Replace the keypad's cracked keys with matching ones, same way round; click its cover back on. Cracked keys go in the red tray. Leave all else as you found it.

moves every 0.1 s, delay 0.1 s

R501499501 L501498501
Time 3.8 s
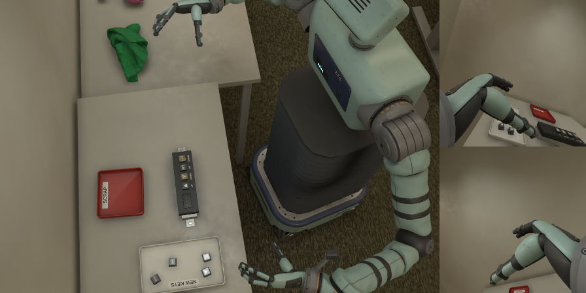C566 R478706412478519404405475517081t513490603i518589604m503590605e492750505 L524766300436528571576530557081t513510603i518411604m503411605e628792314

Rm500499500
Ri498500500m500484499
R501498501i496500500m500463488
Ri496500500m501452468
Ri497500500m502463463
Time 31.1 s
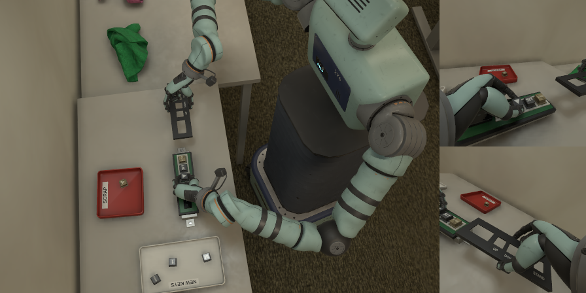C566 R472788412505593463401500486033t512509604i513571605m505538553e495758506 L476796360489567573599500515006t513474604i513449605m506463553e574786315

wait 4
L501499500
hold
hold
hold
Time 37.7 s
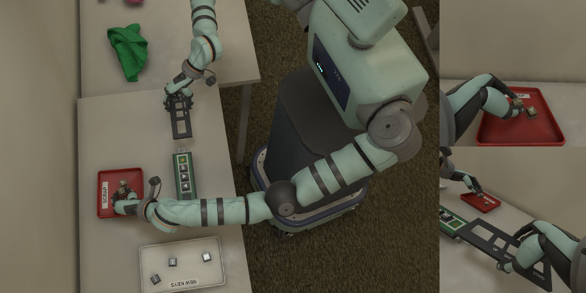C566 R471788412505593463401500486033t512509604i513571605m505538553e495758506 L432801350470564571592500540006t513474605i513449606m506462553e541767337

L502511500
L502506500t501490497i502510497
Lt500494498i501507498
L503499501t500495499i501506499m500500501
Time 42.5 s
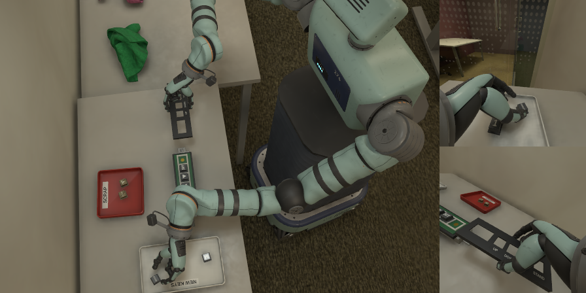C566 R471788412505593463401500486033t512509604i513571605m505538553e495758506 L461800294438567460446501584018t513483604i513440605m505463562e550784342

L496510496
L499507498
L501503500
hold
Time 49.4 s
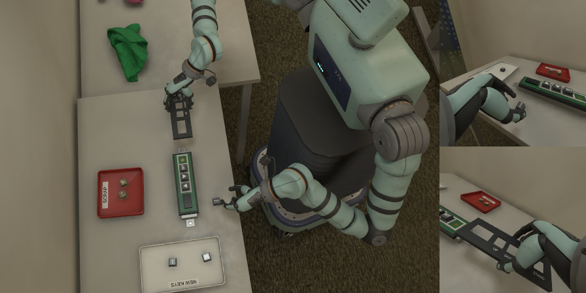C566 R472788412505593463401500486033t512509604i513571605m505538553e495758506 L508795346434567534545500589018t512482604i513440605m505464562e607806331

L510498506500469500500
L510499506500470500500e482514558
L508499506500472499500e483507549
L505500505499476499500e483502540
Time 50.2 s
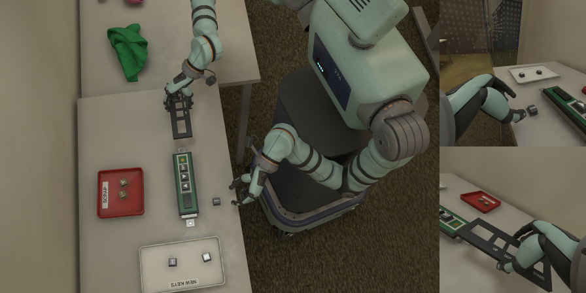C566 R471788412505593463401500486033t512509604i513571605m505538553e495758506 L510796347426567490486500599018t512482604i513440605m505464562e597813362

L501499500500500500500
hold
hold
L497501500
L492503499
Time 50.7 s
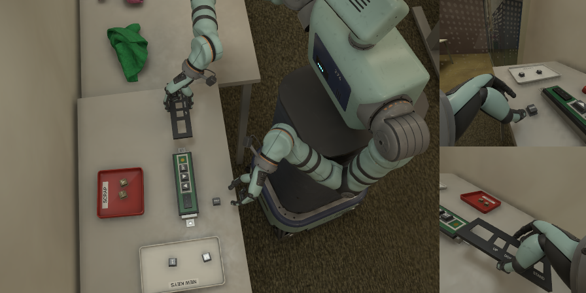C566 R472788412505593463401500486033t512509604i513571605m505538553e495758506 L509797347427567490486500599018t512482604i513440605m505464562e597813362

L486506498
L481510497500501500500
L483513497
L489513498e496499489
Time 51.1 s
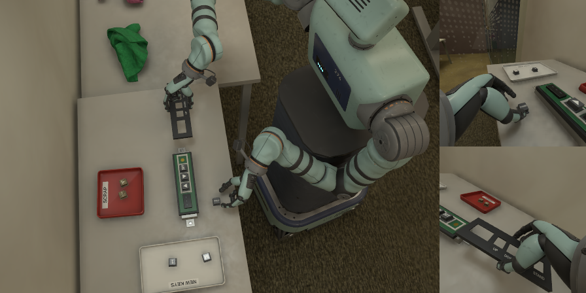C566 R471788412505593463401500486033t512509604i513571605m505538553e495758506 L502802346427567490487500599018t512482604i513440605m505464562e593812360

L495510499
L498507499
L500503500
hold
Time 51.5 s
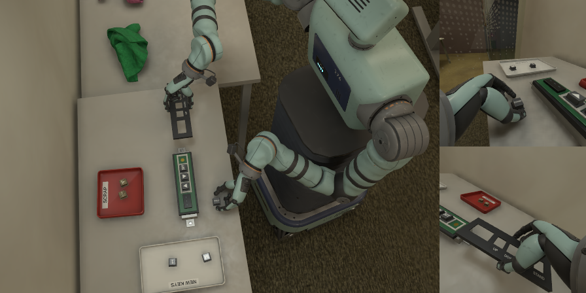C566 R472788412505593463401500486033t512509604i513571605m505538553e495758506 L500806346426567490487500599018t512482604i513440605m505464562e593812358

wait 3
Lt500496500i500504500
hold
Lt500496500i500505500
Lt500496500i500505500
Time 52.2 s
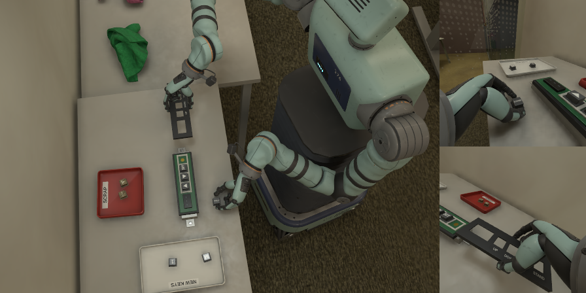C566 R472788412505593463401500486033t512509604i513571605m505538553e495758506 L500805346426567490487500599013t513479604i513443605m505464562e593812358

Li500505500
Lt500497500i500505500
Lt500497500i500505500
Lt500499500
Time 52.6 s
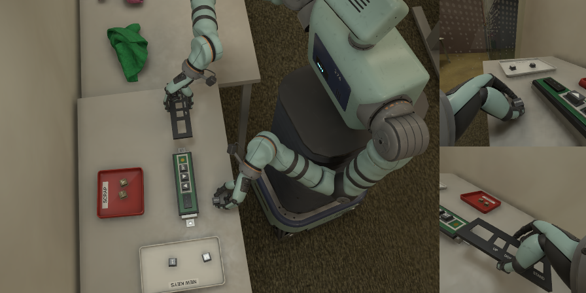C566 R472788412505593463401500486033t512509604i513571605m505538553e495758506 L500805346426567490487500599008t513476604i513448606m505464562e593812358

Lt500497500i500504499
Lt500493498i501507497m500500498
Lt501489497i502510496m500500497
hold
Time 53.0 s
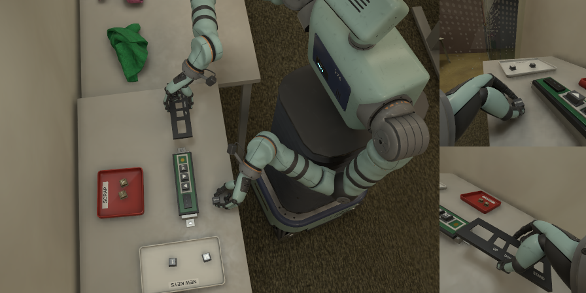C566 R472788412505593463401500486033t512509604i513571605m505538553e495758506 L500805346426567490487500599007t513476604i513450605m505464561e593812358

L501496499500501500500t501489497i501510497m500500497
L501490499500502500500i501510497m500500497
L501479500500505501500
L500468501500509501500m500500497e489497495
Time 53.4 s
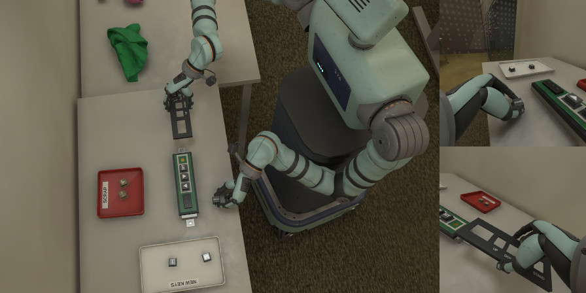C566 R472788412505593463401500486033t512509604i513571605m505538553e495758506 L500801346426567494491500600006t513475604i513450605m506464557e592812357

L496466504500515500500e486495489
L490471510500522500500e486492474
L485481515500528500500m500500498e488489459
L481491517500531500500e492487456
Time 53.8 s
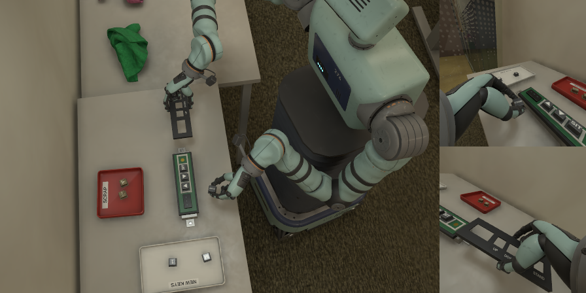C566 R472788412505593463401500486033t512509604i513571605m505538553e495758506 L496790350427567513517500598006t513475604i513450605m506464555e587810352

L480496518500531500500e494484457
L480498519500532500500m500499499e493481458
L480499520501532500500e491478460
L481498519501532500500e488476464
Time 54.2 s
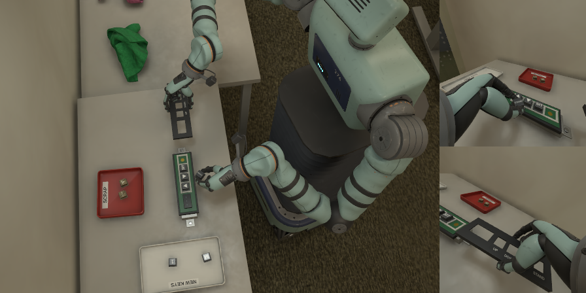C566 R472788412505593463401500486033t512509604i513571605m505538553e495758506 L486788361444567548566500575007t513475604i513450605m506463553e582801329

L481498517500532500500
L481498516500532500500
L481498516501531500500
L481499516501530500500
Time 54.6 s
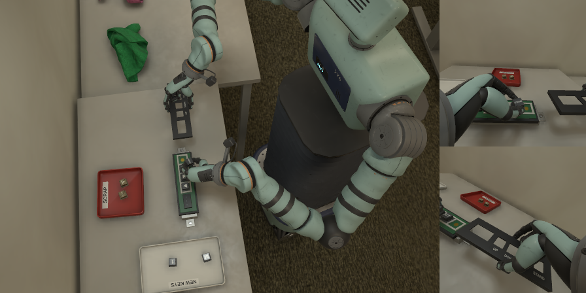C566 R472788412505593463401500486033t512509604i513571605m505538553e495758506 L478788370473568569593500536007t513475604i513450605m506463553e574789318

L485504513501523500500
L493514506501512500500
L499517502
L501511500500501501500
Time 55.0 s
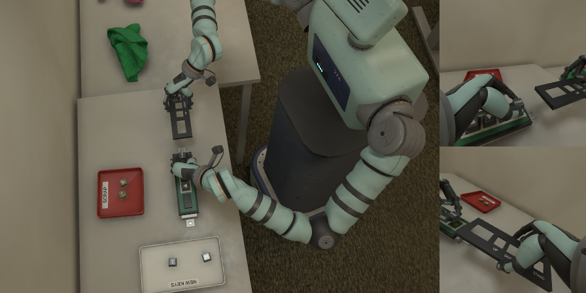C566 R471788412505593463401500486033t512509604i513571605m505538553e495758506 L474793374490567574599500514007t513475604i513450605m506463553e569786318

L501505500
hold
hold
hold
hold
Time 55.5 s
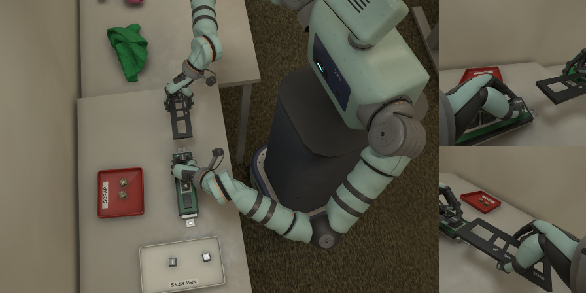C566 R472788412505593463401500486033t512509604i513571605m505538553e495758506 L474795374489567573599501514007t513475604i513450605m506463553e569786319

hold
L501499499
L500500499500499500500
L500501500500498500500
L500502500500498500500
L500502500
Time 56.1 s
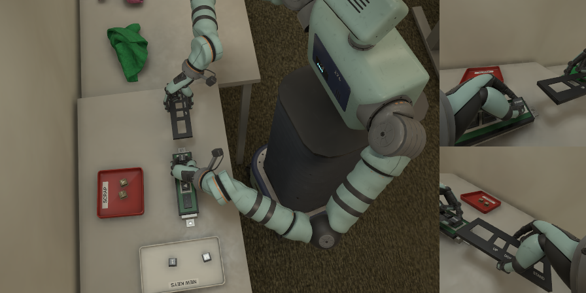C566 R472788412505593463401500486033t512509604i513571605m505538553e495758506 L474796374488567573599500516007t513475604i513450605m506463553e569787319

L501502500
L501501500
hold
hold
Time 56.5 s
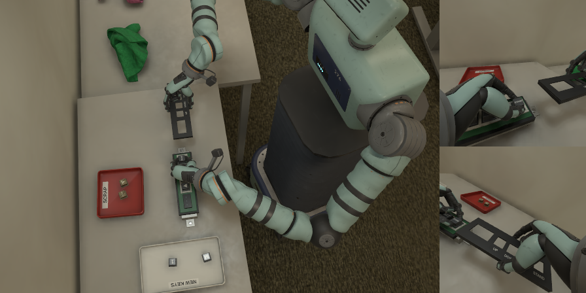C566 R472788412505593463401500486033t512509604i513571605m505538553e495758506 L474796373488567573599501516006t513475604i513450605m506463553e569787320

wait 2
L501498500500501500500
L501497500
L501499500500501500500
L502501500
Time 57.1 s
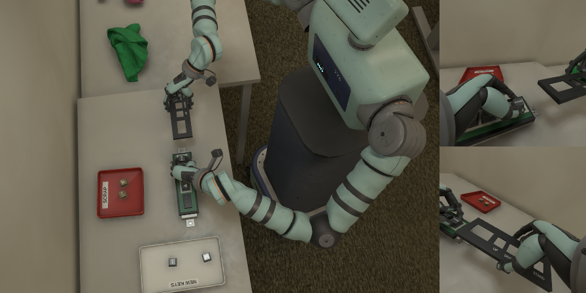C566 R471788412505593463401500486033t512509604i513571605m505538553e495758506 L474796373489567574599500515006t513475604i513450605m506463553e569787319

L502501500
hold
hold
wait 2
L501499500
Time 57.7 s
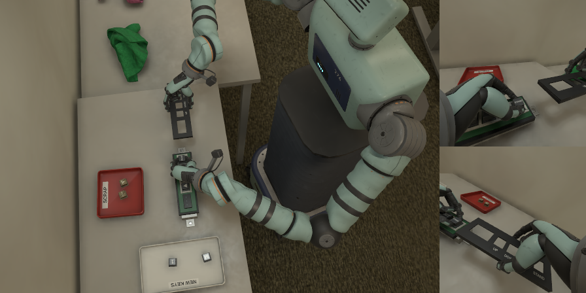C566 R472788412505593463401500486033t512509604i513571605m505538553e495758506 L474796373489567574599501515006t514475604i513449605m506463553e569787319

L502497500
L502498500
L501501500t500491497i501509497m500500499
Lt501491498
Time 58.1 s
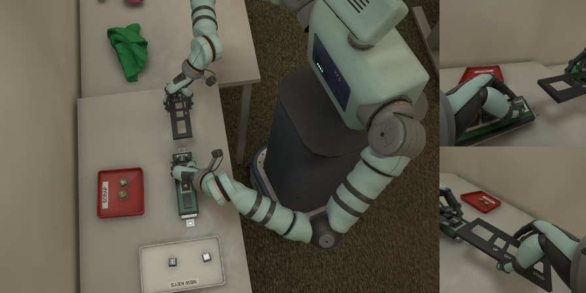C566 R471788412505593463401500486033t512509604i513571605m505538553e495758506 L474796373489567574599500515006t513475604i513449605m506463553e569787319

Li502510497
Lt500490497
hold
hold
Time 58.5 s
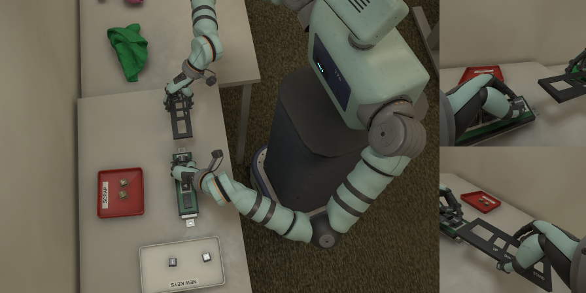C566 R472788412505593463401500486033t512509604i513571605m505538553e495758506 L474797373489567574599500515007t514475604i514450605m506463552e569787319

L501498500
hold
hold
hold
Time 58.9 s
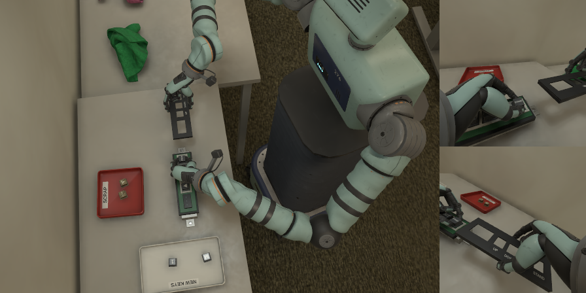C566 R472788412505593463401500486033t512509604i513571605m505538553e495758506 L474796373489567574599500515006t513475604i514449605m506463552e569787319

Lt500494499i501506498
Lt500499500i500501500
Lt500501500i500499500
Lt500502500i500499500
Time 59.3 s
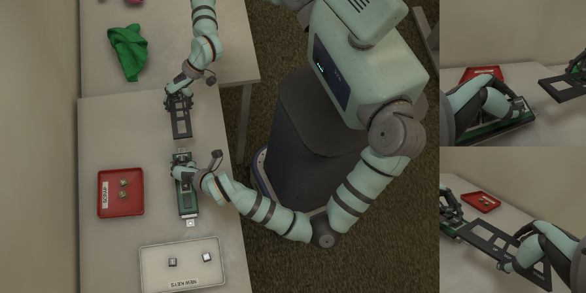C566 R472788412505593463401500486033t512509604i513571605m505538553e495758506 L474796373489567574599500515008t513476604i514448606m506463552e569787319

Lt500502500i500498500
Lt500502500i500497500
Lt500506500i500492500m500501503
Lt500505500m500501506
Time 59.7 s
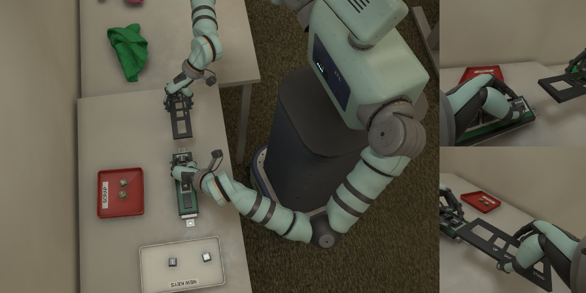C566 R472788412505593463401500486033t512509604i513571605m505538553e495758506 L474796373489567574599500515013t513479604i514445606m506463553e569787319

Lt500503500i499495500m500502506
Lm500500505
L501497500m499499504
L501493501m499499503
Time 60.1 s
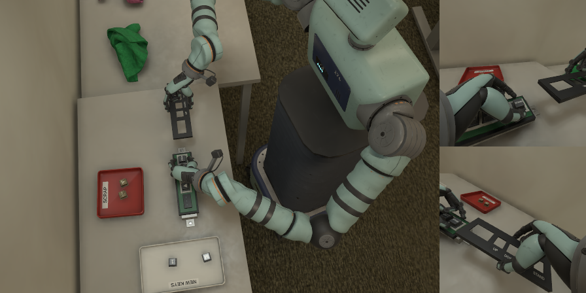C566 R472788412505593463401500486033t512509604i513571605m505538553e495758506 L474796373489567574599500515017t513482604i513440606m506464559e569787319

L502487498m500500502
L504481489m500500502
R502498498 L506479477
R502498492 L509485464
